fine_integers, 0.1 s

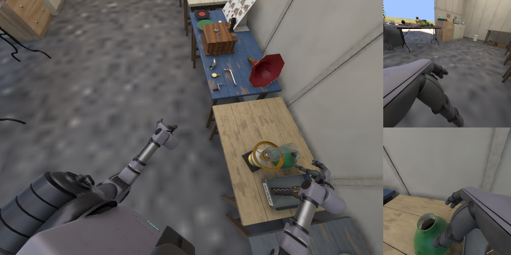R 616 -464 866, 49 44 -75, 67 -74 0, 84, tips 15 -2 125, 25 96 126, 5 96 125, -11 40 66, -27 38 59. L 441 366 777, 64 10 -77, 12 -99 -3, 96, tips 15 12 123, 26 -105 124, 5 -106 125, -16 -106 122, -40 -102 103. Base. Camera 209 31 1597, 33 21 -92, 53 -85 0
61567,-46441,86592,-25418,-9871,-9545,8367,1486,-247,12467,2501,9617,12554,500,9624,12528,-1130,4004,6587,-2702,3750,5933,44135,36579,77664,-28811,-1603,-10466,9600,1501,1196,12309,2592,-10542,12444,500,-10618,12530,-1612,-10640,12165,-3972,-10203,10318,0,0,0

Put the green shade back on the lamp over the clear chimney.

61972,-45957,86191,-25428,-9871,-9537,8362,1500,-226,12467,2510,9556,12550,500,9569,12527,-1144,3985,6548,-2732,3764,5914,44152,36578,77692,-28811,-1603,-10467,9600,1500,1195,12310,2592,-10540,12445,500,-10616,12531,-1612,-10641,12165,-3972,-10202,10319,1,-6,4
